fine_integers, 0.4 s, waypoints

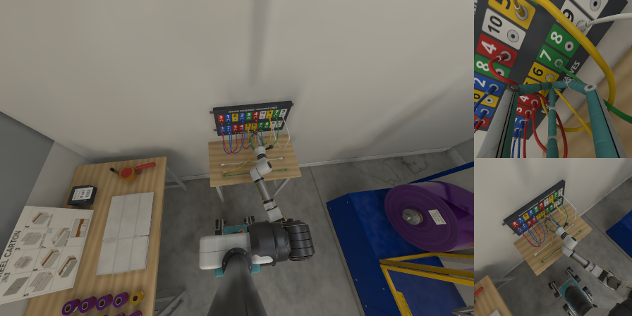R 709 -198 166, 99 6 -16, -16 -2 -99, 2, tips 0 -8 199, 7 2 196, -6 1 196. Base. Camera 37 -12 1137, 45 -4 -89, -9 -100 0
70877,-19843,16606,-13602,12726,-10978,165,0,-832,19922,682,181,19624,-613,147,19578,0,0,0

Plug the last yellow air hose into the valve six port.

72184,-19858,16722,-13561,12688,-11012,1033,0,-774,19934,-1176,-620,18809,1161,-606,18795,-7,-4,0
